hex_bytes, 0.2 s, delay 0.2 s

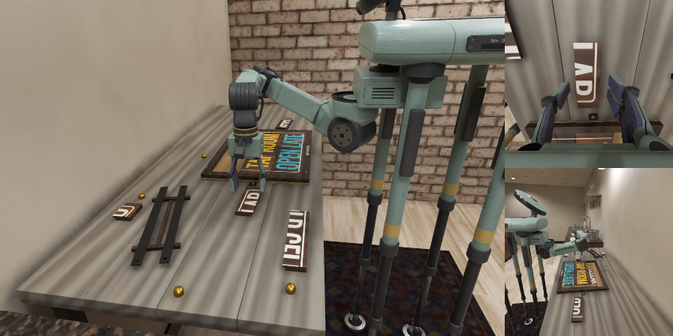R -28 421 789, 0 100 0, -98 0 21, 64. Base. Camera 479, -2 42 91, 100 4 0

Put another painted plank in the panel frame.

8017F2901800800800769800800800
